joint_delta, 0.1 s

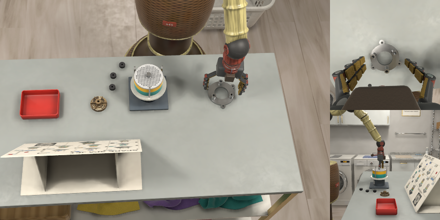R joints -27 20 37 89 0 34 22, 528 253 45, 0 0 -100, 9 -100 0, 120. Torso joints 260. Base. Camera 1419 79 1522, -46 -2 -89, -14 99 5

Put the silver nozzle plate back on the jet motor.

R500501502500502496497500 B500500500
